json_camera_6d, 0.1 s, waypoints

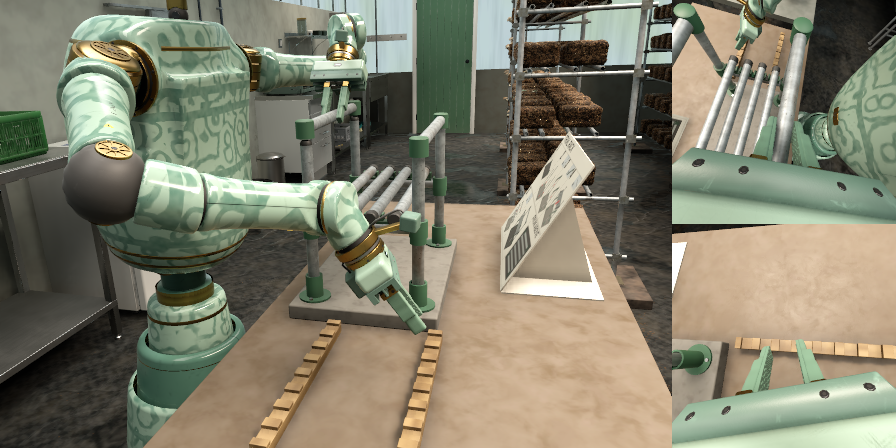R 116 139 808, 60 77 23, -2 30 -95, 33. L -7 -222 1116, -15 93 -34, -96 -5 28, 21. Base. Camera 483, -4 -95 -30
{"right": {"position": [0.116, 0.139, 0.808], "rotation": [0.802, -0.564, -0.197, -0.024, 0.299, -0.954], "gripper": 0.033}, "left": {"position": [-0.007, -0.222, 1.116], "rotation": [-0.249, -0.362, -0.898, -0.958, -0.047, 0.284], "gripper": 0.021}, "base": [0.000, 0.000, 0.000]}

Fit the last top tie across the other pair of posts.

{"right": {"position": [0.116, 0.140, 0.808], "rotation": [0.798, -0.571, -0.194, -0.017, 0.301, -0.954], "gripper": 0.033}, "left": {"position": [-0.006, -0.212, 1.120], "rotation": [-0.251, -0.364, -0.897, -0.958, -0.042, 0.285], "gripper": 0.000}, "base": [0.000, 0.000, 0.000]}
